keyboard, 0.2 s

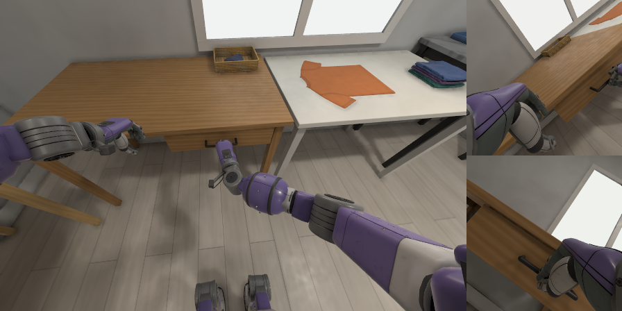R -60 551 438, -17 72 67, -17 -69 70, 0, tips 15 40 124, 21 50 126, 4 47 123, -12 49 121. L -312 387 328, 1 98 17, -7 17 -98, 40, tips 15 -19 124, 21 -74 126, 4 -75 125, -13 -75 121. Base. Head -6 54. Camera 1260, 0 81 59, 100 0 0

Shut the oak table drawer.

R> d1 s4 thumb 0 -3 0 index 0 2 0 middle 1 2 0 ring 0 2 0
